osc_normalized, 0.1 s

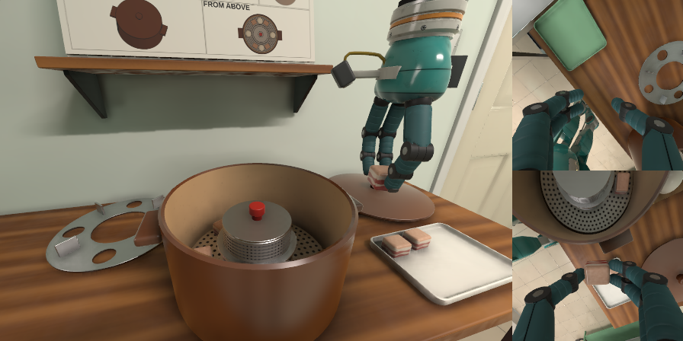R 397 -248 174, 0 0 -100, 91 -41 0, 31, tips 0 -25 145, 12 24 147, -12 23 147. L 391 322 206, 1 -1 -100, 80 -60 1, 39, tips 0 29 146, 12 -28 146, -12 -28 146. Base. Head -14 22. Camera 198 -23 275, 90 -23 -37, -24 -97 0

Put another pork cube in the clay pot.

[0.069, 0.096, 0.025, -0.001, -0.001, 0.143, 0.74, 0.000, 0.000, 0.000, 0.000, 0.000, 0.000, 0.000, 0.000, 0.000, 0.000, 0.000, 0.000, 0.000, 0.000, 0.000, 0.37, 0.000, 0.000, 0.000, 0.000, 0.000, 0.000, 0.000, 0.000, 0.000, 0.000, 0.000, 0.000, 0.000, 0.000]
